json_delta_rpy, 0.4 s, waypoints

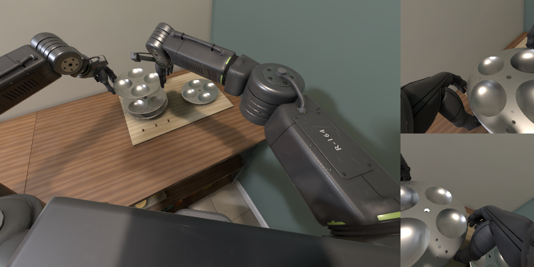R 590 226 146, -4 16 -99, 96 26 0, 59, tips 10 4 104, 17 76 105, 3 75 105, -10 76 102, -23 76 91. L 530 397 145, 7 -16 -98, -91 -42 0, 58, tips 10 -5 104, 19 -76 105, 5 -74 105, -8 -34 52, -18 -33 47. Base. Camera 124 12 501, 55 7 -83, 13 -99 0

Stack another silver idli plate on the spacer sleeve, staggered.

{"right": {"position": {"x": -1.0, "y": 0.2, "z": -9.9}, "rotation": {"roll": 0.0, "pitch": 0.1, "yaw": 0.1}, "grip": 0.72, "thumb": {"thumb_x": 3.0, "thumb_y": 0.0, "thumb_z": 0.0}, "index": {"index_x": 1.1, "index_y": -1.5, "index_z": 0.2}, "middle": {"middle_x": 0.0, "middle_y": 0.2, "middle_z": 0.0}, "ring": {"ring_x": 0.0, "ring_y": -0.2, "ring_z": 0.0}, "little": {"little_x": -0.3, "little_y": 1.2, "little_z": -0.5}}, "left": {"position": {"x": 1.3, "y": -1.7, "z": -9.5}, "rotation": {"roll": -0.1, "pitch": 0.0, "yaw": -0.1}, "grip": 0.71, "thumb": {"thumb_x": 3.0, "thumb_y": -0.7, "thumb_z": 0.1}, "index": {"index_x": 1.0, "index_y": 2.2, "index_z": 0.2}, "middle": {"middle_x": 0.0, "middle_y": -0.1, "middle_z": 0.0}, "ring": {"ring_x": -0.1, "ring_y": 0.1, "ring_z": 0.4}, "little": {"little_x": 0.2, "little_y": 0.2, "little_z": 0.4}}, "base": {"forward": 0.0, "left": 0.1, "turn_left": 0.0}}
